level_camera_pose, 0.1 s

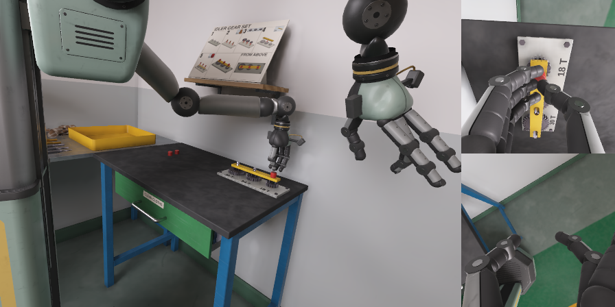R 274 88 409, 38 91 18, 42 1 -91, 50, tips 0 -35 145, 23 102 129, 0 33 147, -23 103 129. L 207 267 888, 1 100 0, -66 1 -75, 0, tips 0 7 144, 23 -2 145, 0 -7 147, -23 -1 145. Base. Camera 1153, 3 25 97, 99 -11 0
R569522352538591518542501409050t500500500i500500500m500500500r500500500 L552567472501600500434501425000t500500500i500500500m500500500r500500500 B500500500

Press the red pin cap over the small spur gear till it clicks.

Ri500501500 Lt500498499i500498501m500504499r500499501
